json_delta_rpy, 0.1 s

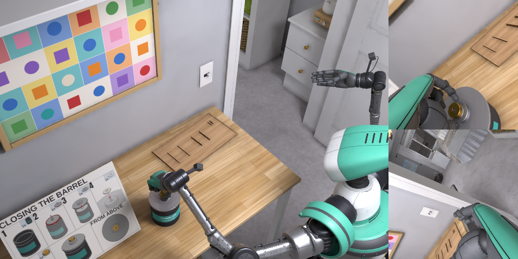R 449 -291 315, 50 86 -1, 79 -47 -39, 96, tips 15 -12 123, 21 106 124, 4 106 125, -13 107 122, -28 104 102. L 584 476 149, 1 -1 -100, -99 16 -1, 16, tips 7 -25 124, 22 -68 125, 7 -45 69, -10 -41 62, -21 -41 56. Base. Camera -101 1040 1394, 48 -50 -72, -71 -70 1

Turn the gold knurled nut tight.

{"left": {"grip": 0.14, "thumb": {"thumb_x": 0.3, "thumb_y": -4.5, "thumb_z": -0.4}, "index": {"index_x": 0.3, "index_y": 4.6, "index_z": -0.5}}}
